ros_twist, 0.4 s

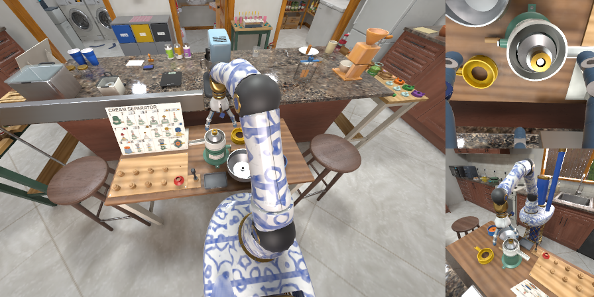R 578 94 262, 0 0 -100, 47 88 0, 142, tips 0 -82 147, 71 41 147, -71 41 147. Base. Head -6 54. Camera 12 143 801, 58 -7 -81, -11 -99 0

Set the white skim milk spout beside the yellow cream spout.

twist: {linear: {x: -0.049, y: 0.067, z: -0.114}, angular: {x: 0.00, y: 0.00, z: 0.00}}
gripper: {position: 0.142}
thumb: {thumb_x: 0.000, thumb_y: 0.000, thumb_z: 0.000}
index: {index_x: 0.000, index_y: 0.000, index_z: 0.000}
middle: {middle_x: 0.000, middle_y: 0.000, middle_z: 0.000}
cmd_vel: {linear: {x: 0.000, y: 0.000}, angular: {z: 0.000}}
head: {pan: 0.00, tilt: 0.00}
